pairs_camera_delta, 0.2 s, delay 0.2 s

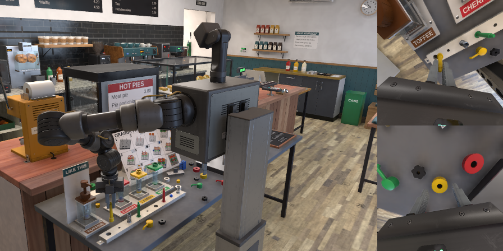R 94 270 1906, -3 96 29, -6 -29 95, 58. L -327 335 1325, -4 95 30, 99 -1 17, 11. Base. Camera 856, 3 -96 -29

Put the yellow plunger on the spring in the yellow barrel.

R: position x=+0 y=+1 z=+2 rotation rx=-0.1 ry=+0.0 rz=+0.0 | L: position x=+22 y=-79 z=+73 rotation rx=-0.3 ry=+0.0 rz=-0.1 grip=-3 | base forward=+0 left=+0 turn_left=+0.0
